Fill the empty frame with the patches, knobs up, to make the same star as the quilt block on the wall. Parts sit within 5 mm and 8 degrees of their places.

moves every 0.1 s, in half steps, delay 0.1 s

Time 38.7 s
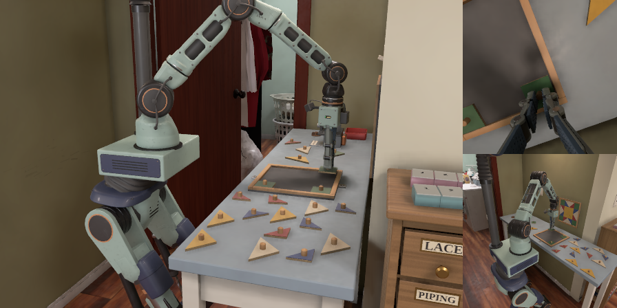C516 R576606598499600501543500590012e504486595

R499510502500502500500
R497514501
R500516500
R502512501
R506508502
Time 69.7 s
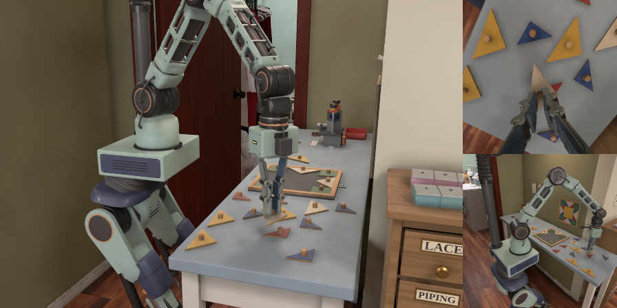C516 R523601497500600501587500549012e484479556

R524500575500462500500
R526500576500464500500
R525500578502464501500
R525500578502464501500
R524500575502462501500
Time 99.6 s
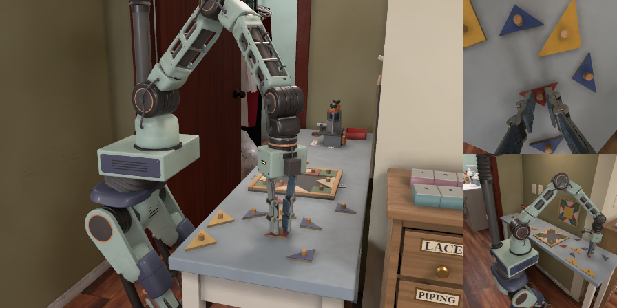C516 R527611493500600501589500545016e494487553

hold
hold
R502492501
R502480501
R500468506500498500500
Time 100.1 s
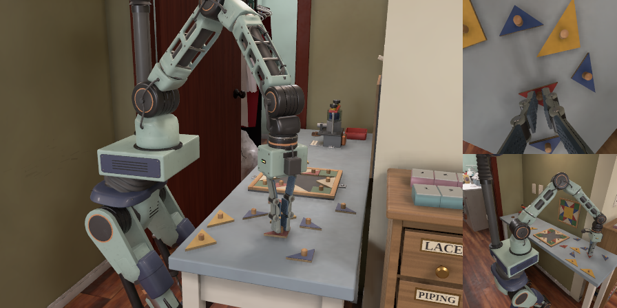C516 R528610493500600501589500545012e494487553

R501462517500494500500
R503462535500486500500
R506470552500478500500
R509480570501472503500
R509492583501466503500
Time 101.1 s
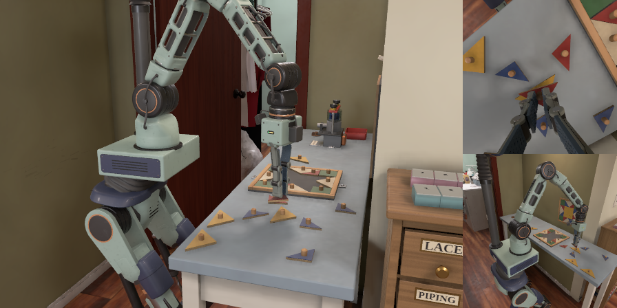C516 R530601525499600500559501581012e483474571

R510500590502462501500
R510500590502462501500
R510500590502462501500
R509500589502464501500
R508500591502464501500
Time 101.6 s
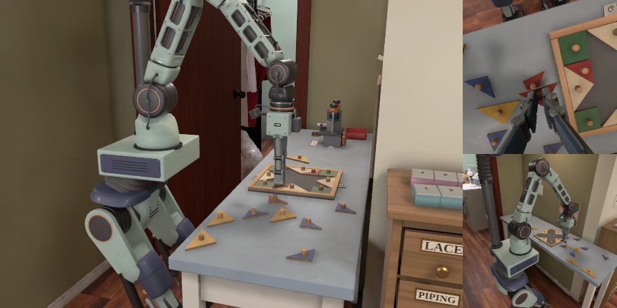C516 R532601550499600500528500596012e478470579

R509500589500464500500
R510500592500462500500
R510500590502462501500
R509500587503464499500
R509500589503464499500
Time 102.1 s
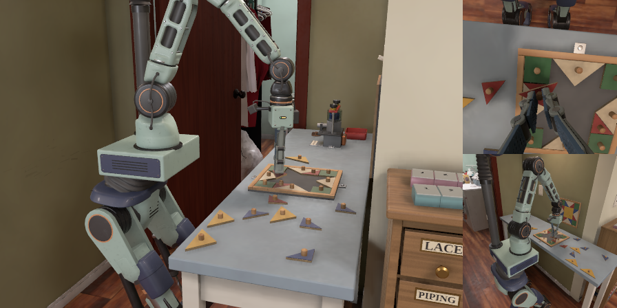C516 R534601574499600500493500600012e475468585

R509500589502464501500
R509500583502466501500
R507502574502470501500
R507506557500476500500
R505512537500484500500
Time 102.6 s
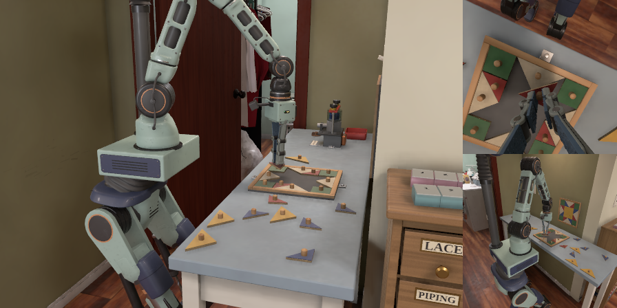C516 R536601596499600500463500593012e475468590

R502518520
R500520506503498499500
R502518501
R500508500
hold
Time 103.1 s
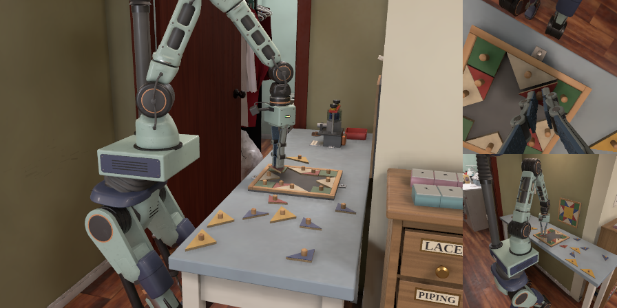C516 R536605600499600501458499591012e479470592

hold
R501506498
R501512498
R500514500
R498514499
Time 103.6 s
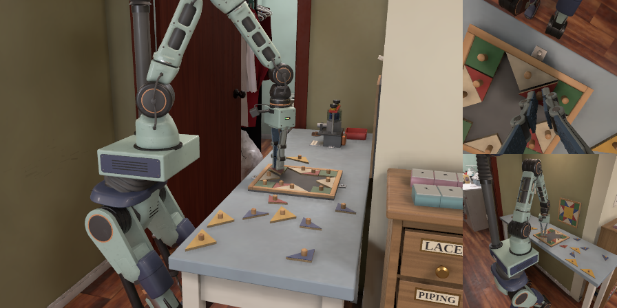C516 R536607600499600501458499591012e480470592

R497512501
R495508503
hold
hold
R500500500
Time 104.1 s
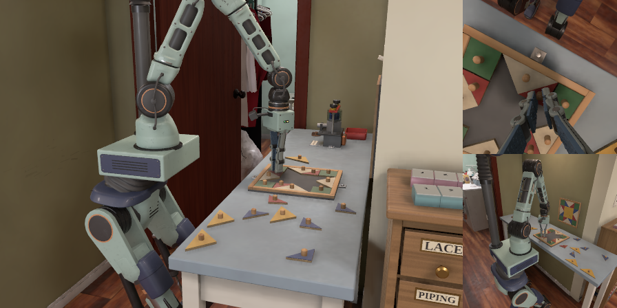C516 R535609600499600500458499591012e481471592

hold
R500500500500500500516
hold
hold
hold
R500498500
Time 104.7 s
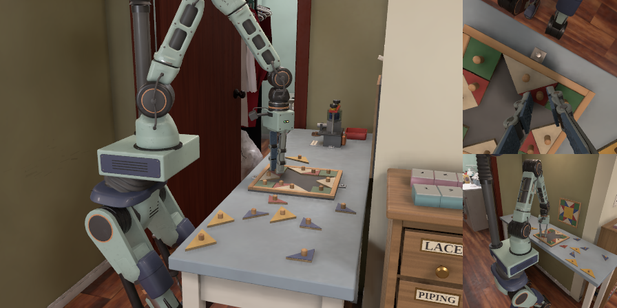C516 R535609600499600500458499591028e481471592

R500486500
R501474498
R499470485500506500500
R494474467500512500500
R492486441500520500500
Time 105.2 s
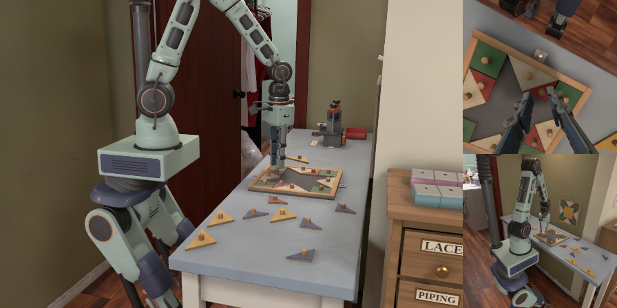C516 R535604598499600500460499592028e478469591

R488494420500528500500
R488500403499534502500
R486500394499536502500
R485500392498536499500
R485500392498538499500
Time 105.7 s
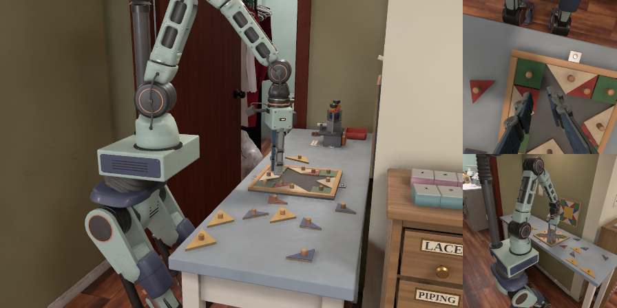C516 R532603574499600501488499599028e475468586

R486500396498538499500
R487502405498532499500
R488510422498526499500
R491520438499522502500
R495528463499514502500
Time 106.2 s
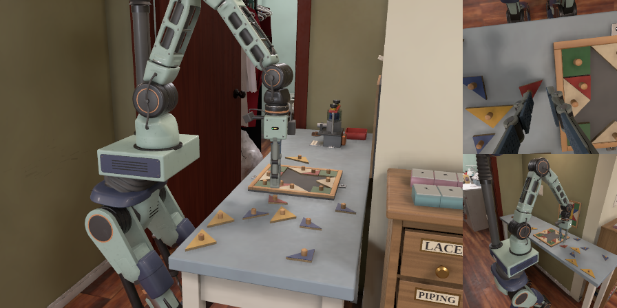C516 R529604549500600501518499598028e476469578

R499528479498506499500e525512494
R499526491498502499500
R501522498
R500512500
hold
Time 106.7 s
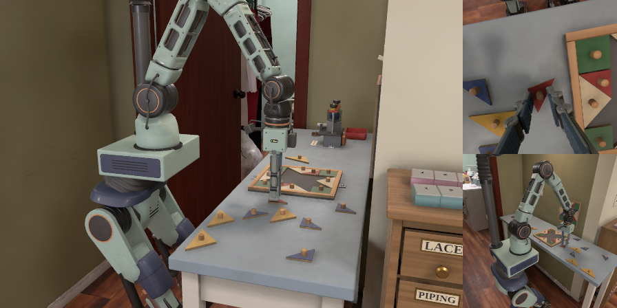C516 R529611545499600501523499597028e483473575

hold
hold
R500500500500500500472
hold
hold
hold
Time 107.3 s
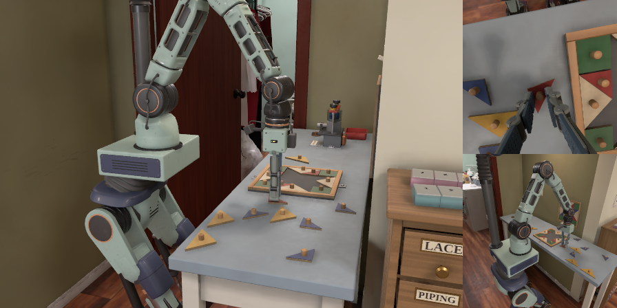C516 R529611545499600501523500597017e483473575

hold
hold
R500498500
R500486500
R502474501
R510464508500502500500
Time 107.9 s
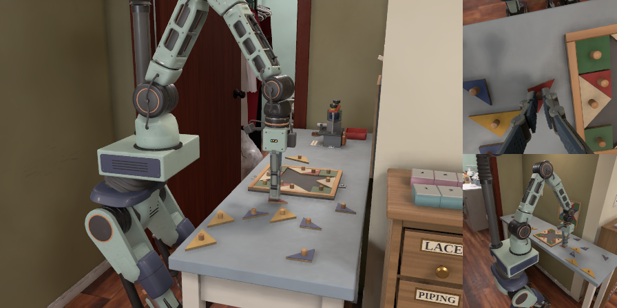C516 R529610545499600501523500597012e482472576

R523460518500504500500
R541466530500506500500
R556476542500508500500
R572488551500510500500
R580496558500512500500
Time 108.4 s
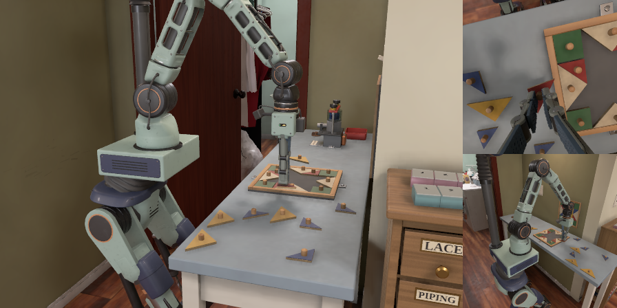C516 R537601551499600500527500596012e480471580

R582500558500514500500
R580500558501512498500
R571502553503510499500
R560506543500510500500
R543512529501508498500
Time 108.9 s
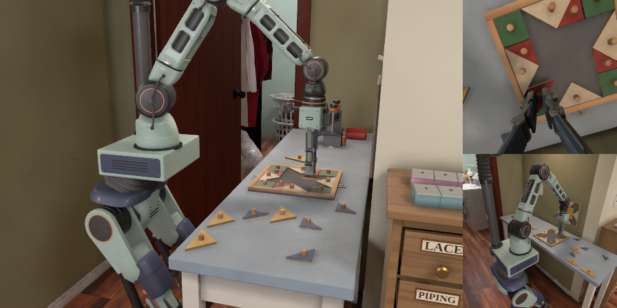C516 R558600567498600500538500593012e492477586

R527516519501504498500
R512520508
R503520503
R499514502
hold
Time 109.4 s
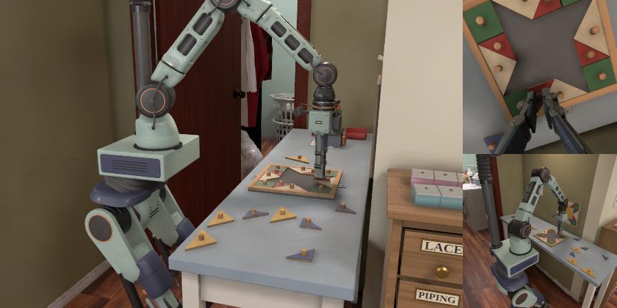C516 R564605571499600500541500591012e498481587

hold
hold
R501504498
R501510498
R500516500
R500516500
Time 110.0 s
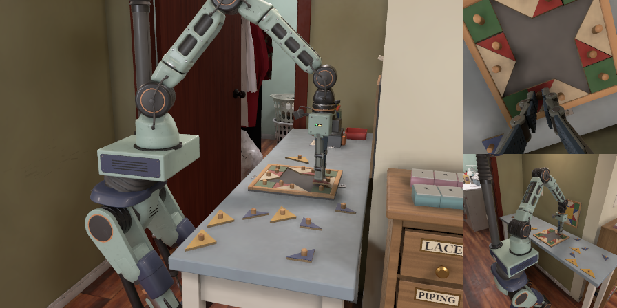C516 R564607571499600501541500591012e499481587

R503512499
R505508497
hold
hold
R500500500
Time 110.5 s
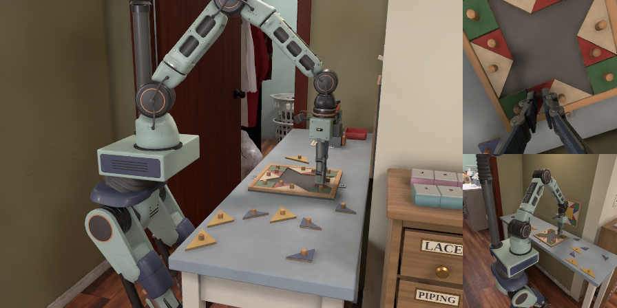C516 R565609571499600501541500591012e501483587

hold
R500500500500500500516
hold
hold
hold
R500498500
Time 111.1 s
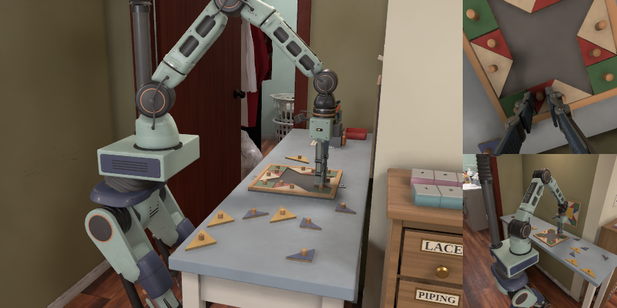C516 R565609571499600501541500591028e500483587

R500486500
R499472497
R496468486500506500500
R491474470500512500500
R485484444500520500500
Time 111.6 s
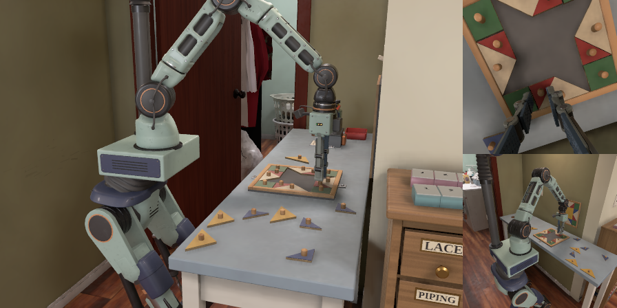C516 R565605570499600500543500590028e498481587

R478496425500526500500
R474500412500530500500
R473500403500534500500
R470500398500536500500
R470502398500536500500
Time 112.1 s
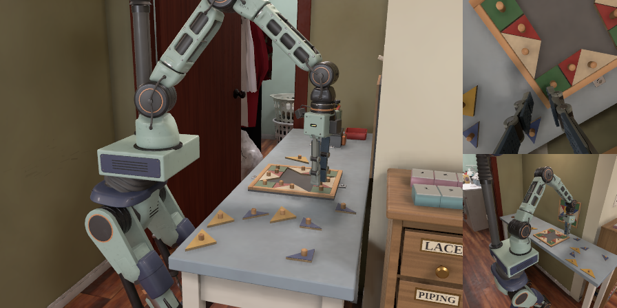C516 R559603550499600501564500577028e496480580

R470500398500536500500
R472500398499534502500
R472500400499534502500
R472500400498536499500
R472500400498536499500
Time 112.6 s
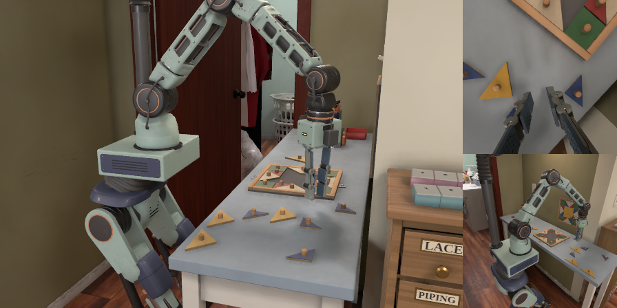C516 R552603522499600501585500552028e498484569

R470500400498534499500
R470500398500534500500
R470498400500536500500
R472500400498536499500e511536455
R473500403498534499500
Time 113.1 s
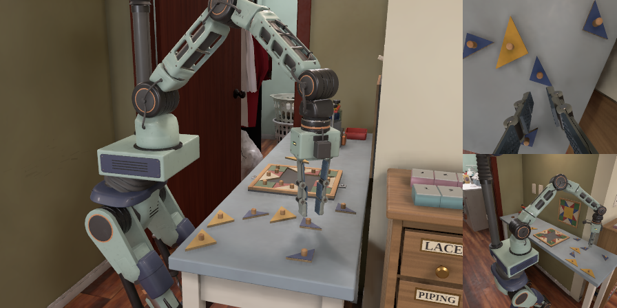C516 R545603495499600502598500521028e500491556

R472502405498534499500
R474504412498532499500
R479512428498524499500
R485520444498518499500
R490528465498512499500
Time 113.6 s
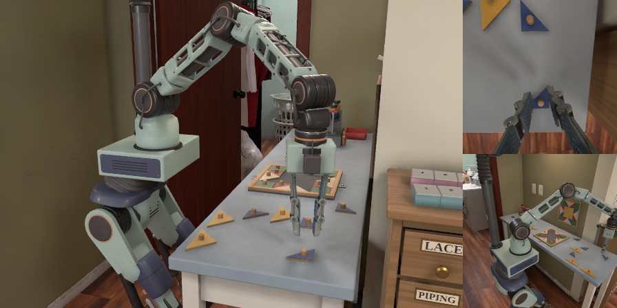C516 R538604471500600501600500492028e501502543

R496528480500508500500
R499526491
R501522498
R499512502
hold
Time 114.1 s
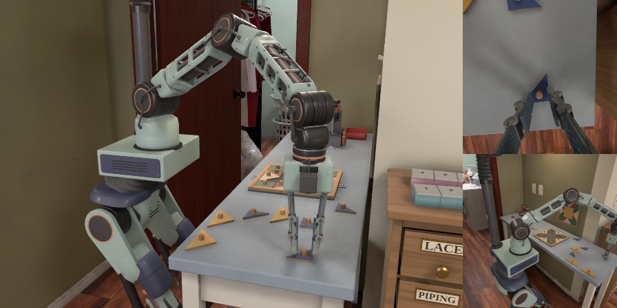C516 R537611465500600502599501485028e502508538

R500500500498500499500
hold
hold
R500498500500500500472
hold
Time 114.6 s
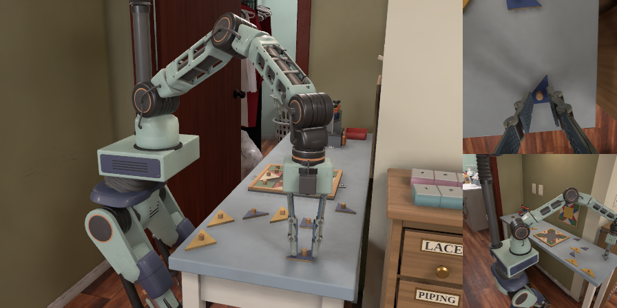C516 R537611465500600501599500485028e502507538

R500500500
hold
hold
hold
R500498500
R500488500
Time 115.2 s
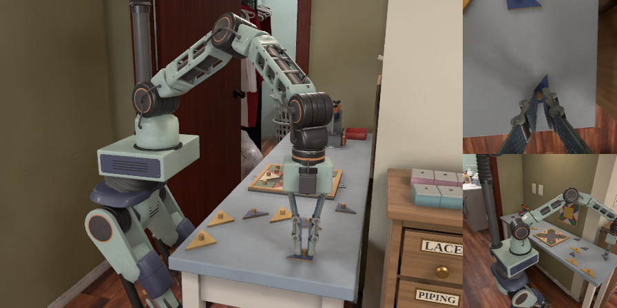C516 R537611465500600501599500485012e502507538

R501474503
R503464511500496500500
R505460523500490500500
R506466540500482500500
R509474556501474503500
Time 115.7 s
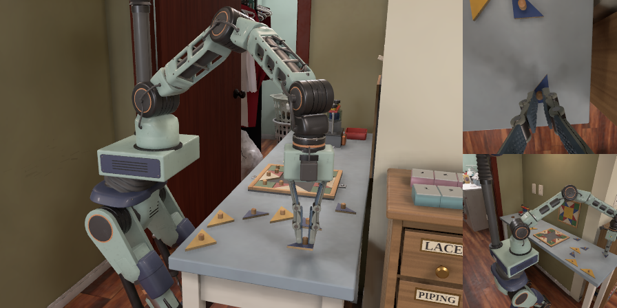C516 R538604468500600501599500488012e501503541

R514486572501468503500
R516496581502464501500
R515500583502464501500
R515500583500464500500
R516500585500462500500
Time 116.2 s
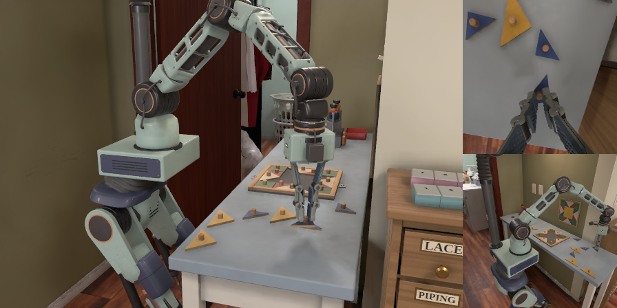C516 R540601487499600501598500518012e499492553

R514500585502462501500
R515500583502464501500
R517500583502464501500
R516500585500464500500
R516500585500464500500
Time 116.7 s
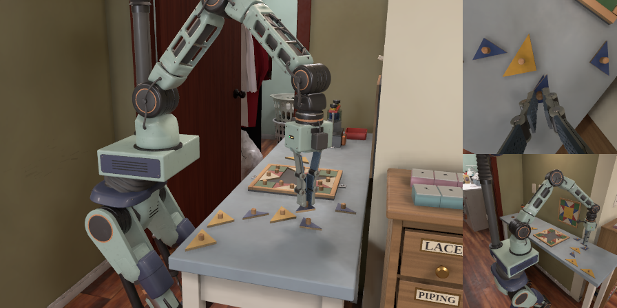C516 R544601510499600501586500551012e495483564

R515500583502464501500
R515500583502462501500
R515500583502462501500
R516500585502464501500
R517500583500464500500
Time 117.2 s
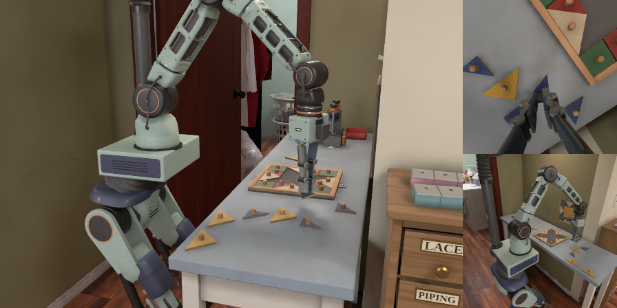C516 R548601533499600501563500577012e491478573

R516500585500462500500
R514500585502464501500
R516500581502466501500
R512502571502468501500
R512502561500472500500
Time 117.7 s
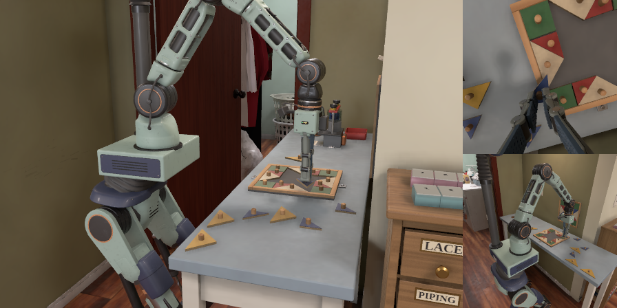C516 R552601555499600500534500594012e489475580

R508508545501480498500
R506516527501488498500e511504512
R503520511
R501520503
R500514500
